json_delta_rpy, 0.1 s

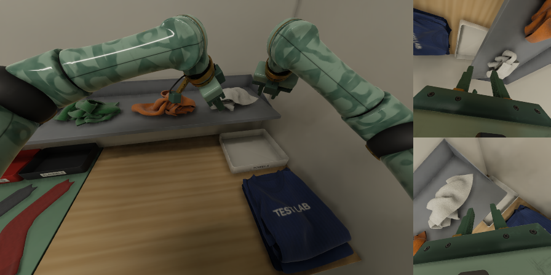R 603 -213 447, 62 -20 -76, -41 -90 -10, 36. L 542 -35 446, 50 -37 -78, 85 38 37, 40. Base. Head 0 40. Camera 133 0 640, 76 0 -64, 0 -100 0

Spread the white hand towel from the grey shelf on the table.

{"right": {"position": {"x": 5.9, "y": -1.2, "z": 0.3}, "grip": 0.29}, "left": {"position": {"x": 1.6, "y": -0.5, "z": -2.7}, "rotation": {"roll": 1.0, "pitch": -1.5, "yaw": -0.5}, "grip": 0.33}}
